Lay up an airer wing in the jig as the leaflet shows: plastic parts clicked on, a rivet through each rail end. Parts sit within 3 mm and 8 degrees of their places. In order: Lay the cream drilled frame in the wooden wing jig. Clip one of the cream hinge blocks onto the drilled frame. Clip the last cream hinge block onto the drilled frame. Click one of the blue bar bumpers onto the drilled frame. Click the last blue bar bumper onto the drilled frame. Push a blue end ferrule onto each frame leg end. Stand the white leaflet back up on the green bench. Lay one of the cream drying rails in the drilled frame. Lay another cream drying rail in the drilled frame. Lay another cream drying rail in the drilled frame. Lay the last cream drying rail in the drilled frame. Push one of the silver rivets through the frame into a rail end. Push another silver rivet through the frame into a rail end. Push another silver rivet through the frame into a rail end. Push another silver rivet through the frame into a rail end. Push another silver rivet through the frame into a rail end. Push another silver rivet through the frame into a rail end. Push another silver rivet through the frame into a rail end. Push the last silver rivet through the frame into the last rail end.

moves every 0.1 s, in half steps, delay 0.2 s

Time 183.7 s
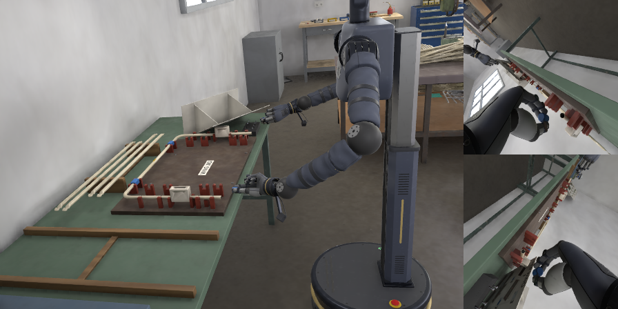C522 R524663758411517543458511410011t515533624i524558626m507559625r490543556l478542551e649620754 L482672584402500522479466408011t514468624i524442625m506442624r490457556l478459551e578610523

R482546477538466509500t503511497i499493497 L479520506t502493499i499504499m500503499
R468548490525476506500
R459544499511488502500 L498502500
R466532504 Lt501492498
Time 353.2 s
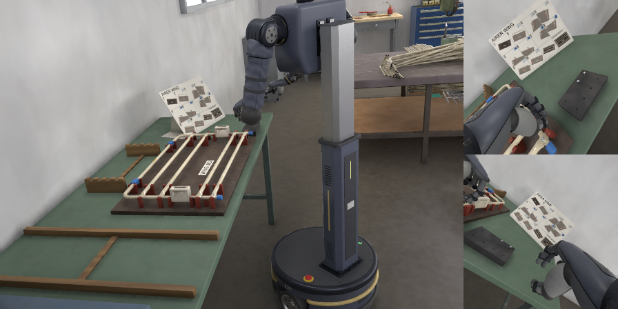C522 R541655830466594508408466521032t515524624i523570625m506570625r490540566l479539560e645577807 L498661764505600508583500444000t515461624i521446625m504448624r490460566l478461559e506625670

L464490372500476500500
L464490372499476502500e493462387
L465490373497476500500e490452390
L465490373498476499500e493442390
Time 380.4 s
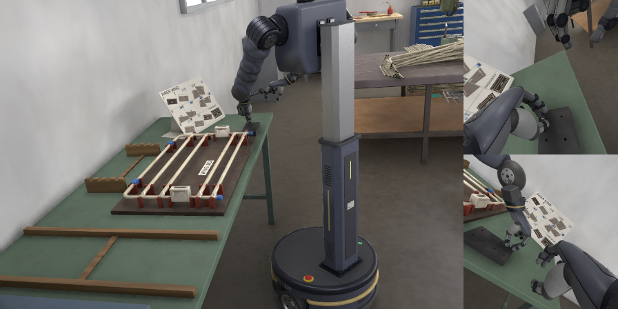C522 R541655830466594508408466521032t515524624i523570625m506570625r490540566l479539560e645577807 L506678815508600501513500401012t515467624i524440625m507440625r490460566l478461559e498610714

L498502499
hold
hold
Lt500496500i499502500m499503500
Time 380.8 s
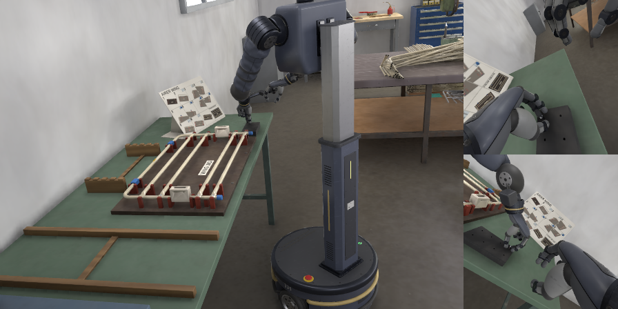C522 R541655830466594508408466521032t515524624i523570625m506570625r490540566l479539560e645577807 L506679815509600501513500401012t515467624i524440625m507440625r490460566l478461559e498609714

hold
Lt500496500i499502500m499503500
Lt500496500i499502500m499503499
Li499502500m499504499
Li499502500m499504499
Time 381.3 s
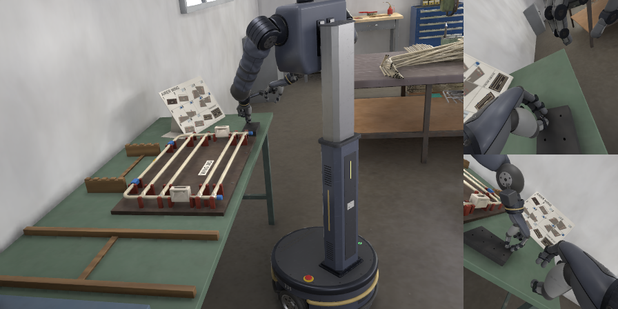C522 R541655830467594508408466521032t515524624i523570625m506570625r490540566l479539560e645577807 L506679815509600501513500401006t515463624i523442625m505443625r490460566l478461559e498609714

Li499502500
Li499502500
Li499502500
hold
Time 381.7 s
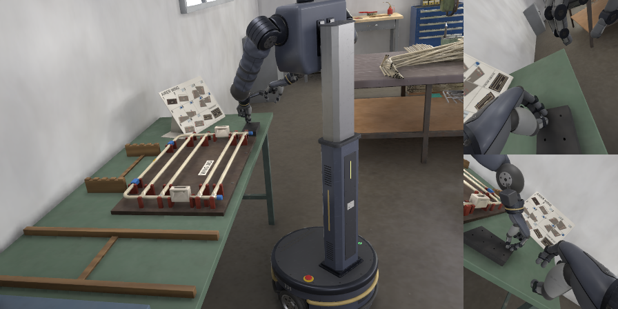C522 R541655830466594508408466521032t515524624i523570625m506570625r490540566l479539560e645577807 L506679815509600501513500401000t515461625i521444625m504447624r490460566l478461559e498609714

Li500501500
hold
hold
L500498500
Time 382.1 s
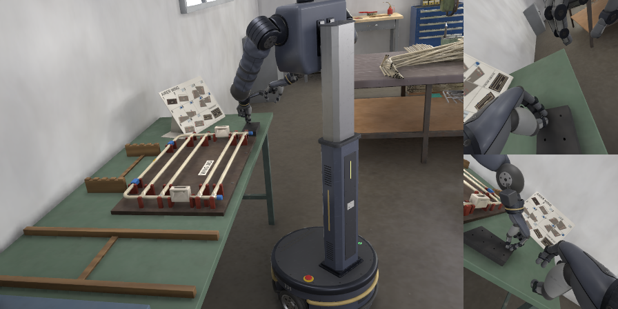C522 R541655830466594508408466521032t515524624i523570625m506570625r490540566l479539560e645577807 L506679815509600501513500401000t515461625i521445626m504447624r490460566l478461559e498609714

L500494500
L500484500
L500472497
L501458486500490500500
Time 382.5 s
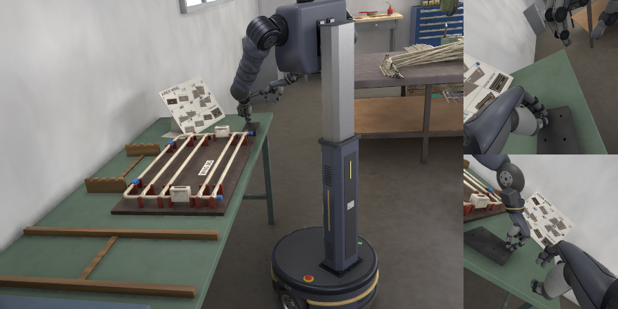C522 R541655830466594508408466521032t515524624i523570625m506570625r490540566l479539560e645577807 L506678816509600501513500401000t515461625i521445626m504447624r490460566l478461559e497609714

L502444471500474500500
L503450452500458500500
L506470439500446500500
L505486434500442500500
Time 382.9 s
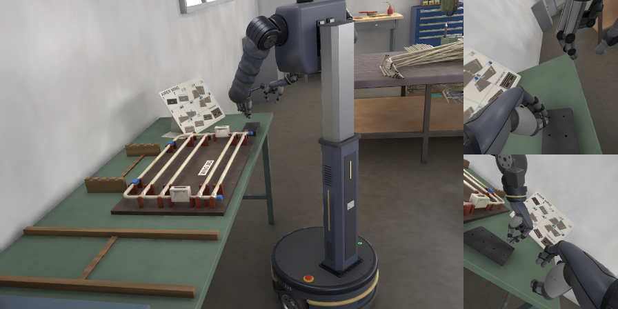C522 R541655830466594507408466521032t515524624i523570625m506570625r490540566l479539560e645577807 L506667810508600503530500404000t515461625i521446626m504447624r490460566l478461559e496613706

L504490438500442500500
L503494450500454500500
L504496465497468500500
L502500481497482500500
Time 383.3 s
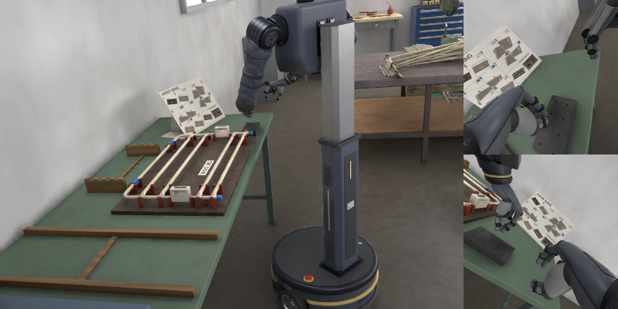C522 R541655830466594508408466521032t515524624i523570625m506570625r490540566l479539560e645577807 L507665797507600507564501423000t515461625i521446626m504447624r490460566l478461559e504621695

L500500493
hold
hold
L487498488500496500500
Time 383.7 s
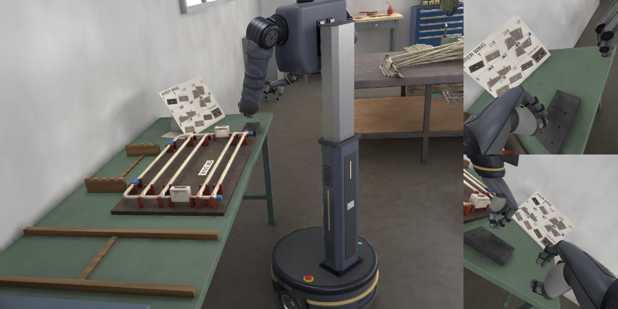C522 R541655830466594508408466521032t515524624i523570625m506570625r490540566l479539560e645577807 L507664795506600506570500429000t515461625i521446626m504447624r490460566l478461559e506622694

L472496471500490500500e484502478
L445494446500480500500e475506456
L426490426500472500500e470506440
L412488411500468500500e462502431
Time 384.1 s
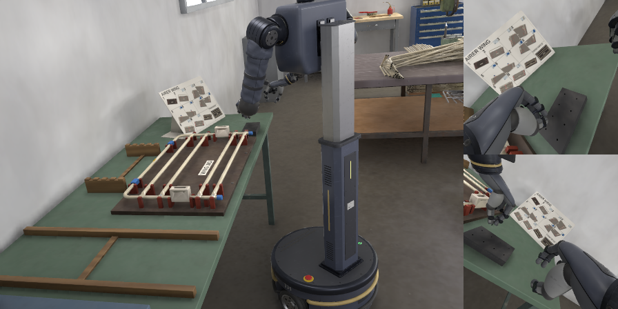C522 R541655830466594507408466521032t515524624i523570625m506570625r490540566l479539560e645577807 L503664791506600507574500432000t515461625i521446626m504447624r490460566l478461559e505622692

L409486408500466500500e462498428
L408488406500466500500
L411490405498468499500
L411490405497468500500
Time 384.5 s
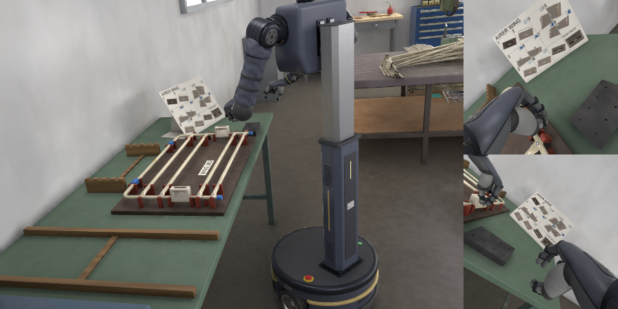C522 R541655830466594508408466521032t515524624i523570625m506570625r490540566l479539560e645577807 L484661772504600508588500452000t515461625i521446626m504447624r490460566l478461559e497623677

L412488404499468502500e476486429
L415490400500470500500e474482428
L415490400500470500500e479478429
L416490399499470502500e483476430
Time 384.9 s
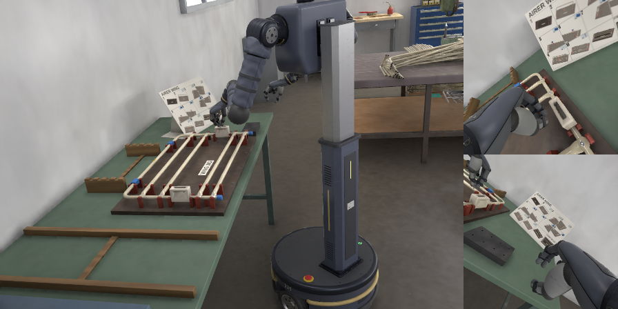C522 R541655830466594507408466521032t515524624i523570625m506570625r490540566l479539560e645577807 L465659752502600509596500474000t515461625i521446626m504447624r490460566l478461559e493621662

L419490398499472502500
L421492395498474499500
L421492395498474499500
L425492393500476500500e489462432
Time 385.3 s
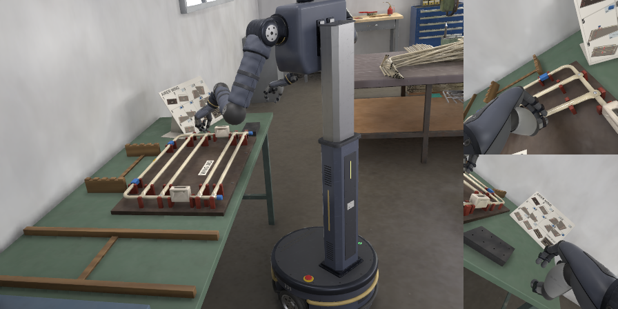C522 R541655830466594508408466521032t515524624i523570625m506570625r490540566l479539560e645577807 L447657730500600509600500495000t515461625i521446626m504447624r490460566l478461559e489616646

L428492390499476502500e490458430
L430492390499478502500
L435494388500480500500
L439494386500482500500
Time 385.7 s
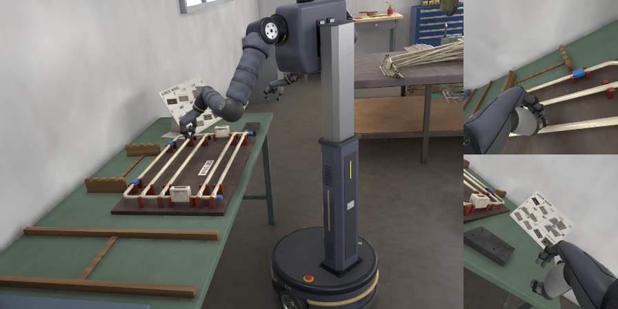C522 R541655830466594508408466521032t515524624i523570625m506570625r490540566l479539560e645577807 L431655707499600509599500513000t515461625i521446626m504447624r490460566l478461559e487608631

L440494384499484502500e509454442
L444496382497486500500e511454446
L449498379498488499500e517458448
L453498377500490500500e523462453
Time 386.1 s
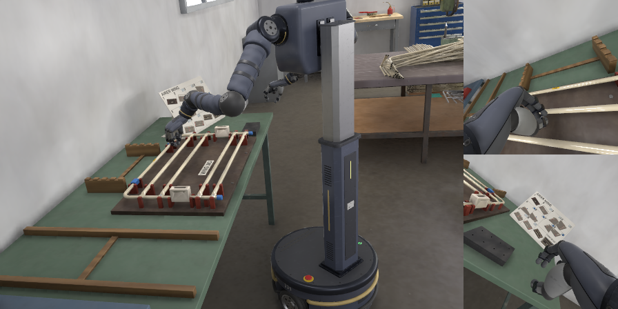C522 R541655830466594508408466521032t515524624i523570625m506570625r490540566l479539560e645577807 L418654682498600509597500525000t515461625i521446626m504447624r490460566l478461559e488599618

L459498376499492502500e525464457
L463500374499494502500e525464461
L464500372499496502500
L463500374499496502500
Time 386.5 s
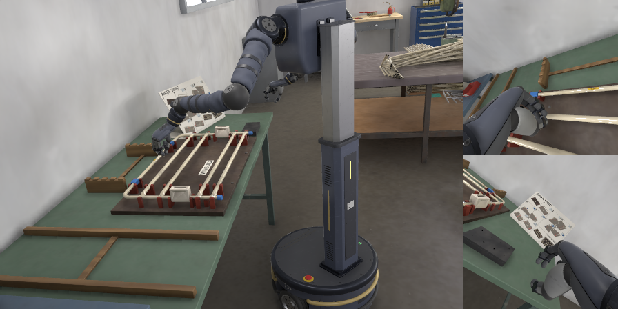C522 R541655830466594508408466521032t515524624i523570625m506570625r490540566l479539560e645577807 L408654656498600509595500531000t515461625i521446626m504447624r490460566l478461559e492590608

L464502375500496500500
L464500375500496500500
L464500375499496502500
L468508383499496502500
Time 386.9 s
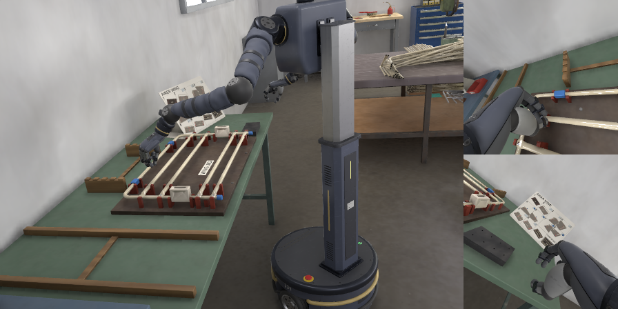C522 R541655830466594508408466521032t515524624i523570625m506570625r490540566l479539560e645577807 L400654629498600509594499534000t515461625i521446626m504447624r490460566l478461559e496583602

L473520397499496502500
L481534433
L491544468
L496538492
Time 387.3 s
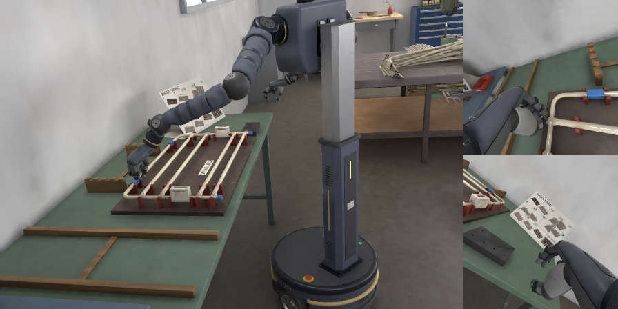C522 R541655830466594508408466521032t515524624i523570625m506570625r490540566l479539560e645577807 L394657605497600508593500536000t515461625i521446626m504447624r490460566l478461559e493579600

L500526500
L502512501
hold
hold
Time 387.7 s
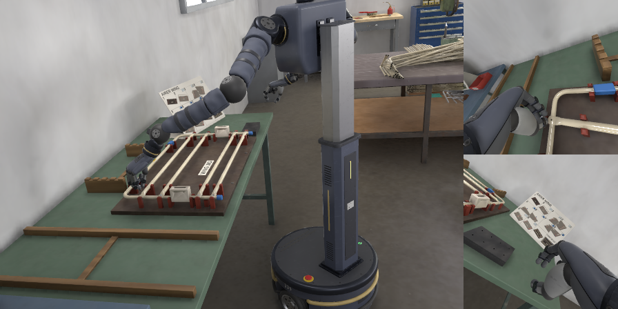C522 R541655830467594508408466521032t515524624i523570625m506570625r490540566l479539560e645577807 L393664603496600508593500536000t515461625i521446626m504447624r490460566l478461559e491582603

hold
L497506508
L493510512
L494514511
L499514504
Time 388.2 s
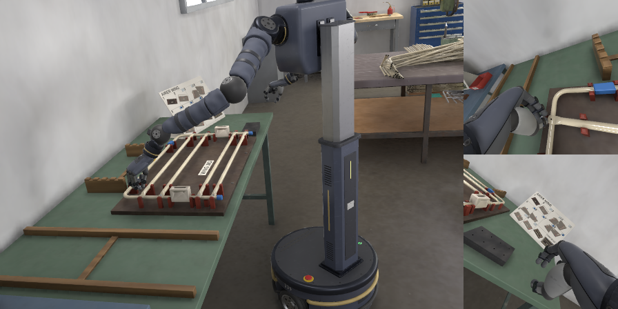C522 R541655830467594508408466521032t515524624i523570625m506570625r490540566l479539560e645577807 L393664604496600508593500536000t515461625i521446626m504447624r490460566l478461559e491583604

L502514501
L501510498
L500508500
L500510500
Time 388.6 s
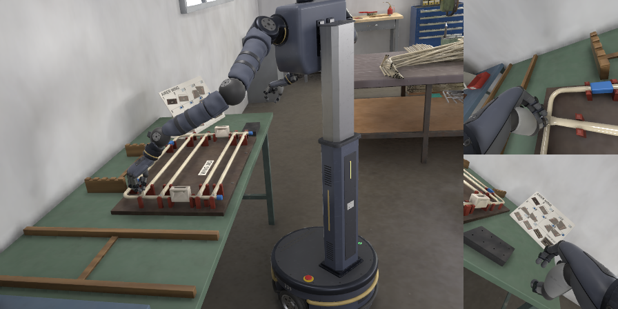C522 R541655830467594508408466521032t515524624i523570625m506570625r490540566l479539560e645577807 L392667605497600508593500536000t515461625i521446626m504447624r490460566l478461559e489585606

L500510500
L500506500
L500502500
hold
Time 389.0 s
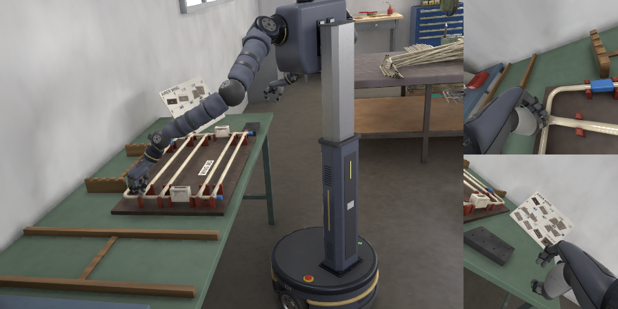C522 R541655830467594508408466521032t515524624i523570625m506570625r490540566l479539560e645577807 L392669605496600508593500536000t515461625i521446626m504447624r490460566l478461559e489586606

L500500500
hold
hold
L500504500
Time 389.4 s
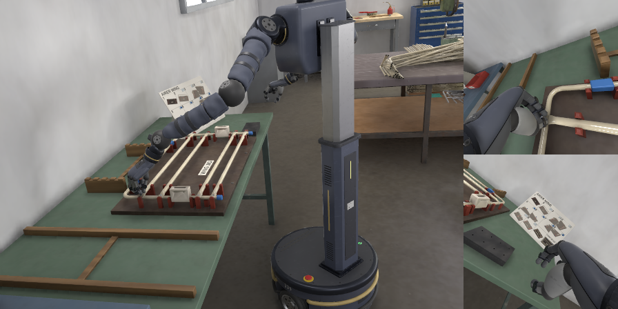C522 R541655830466594508408466521032t515524624i523570625m506570625r490540566l479539560e645577807 L392670605496600508593500536000t515461625i521446626m504447624r490460566l478461559e489586607

L500506500
L501506498
hold
L500500500
